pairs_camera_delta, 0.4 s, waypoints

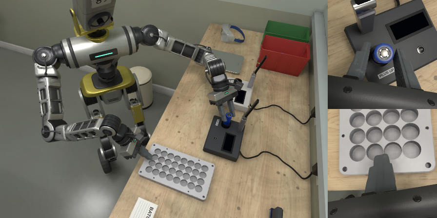R -61 186 886, 59 62 51, -24 74 -63, 0. L 267 30 931, 31 90 30, -85 41 -34, 36. Camera 835, 0 -64 -76

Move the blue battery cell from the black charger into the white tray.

R: position x=-1 y=+5 z=+6 rotation rx=+0.3 ry=-0.5 rz=+0.5 grip=+1 | L: position x=+3 y=+11 z=+3 rotation rx=+0.0 ry=+0.1 rz=-0.1
